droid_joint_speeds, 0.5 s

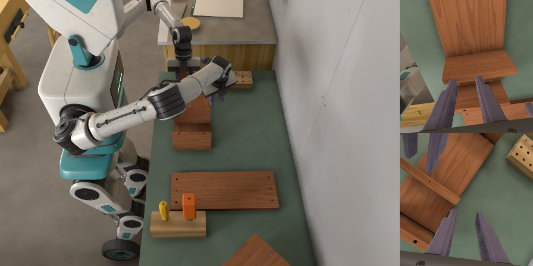R joints 115 0 -121 74 -44 56 119, 490 95 183, -1 31 -95, 90 43 13, 34. L joints 91 63 -91 126 -79 68 151, 362 145 156, 0 -40 -92, 100 -1 0, 34. Torso joints 368. Base. Camera 420 -864 1180, 0 62 -78, 100 -1 -1

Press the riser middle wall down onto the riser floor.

[0.13, -0.01, -0.22, 0.59, 0.10, -0.76, 1.03, 0.74, -0.09, -0.11, -0.04, 0.02, -0.13, -0.13, 0.12, 0.74, 0.000, 0.000, 0.000, 0.000]
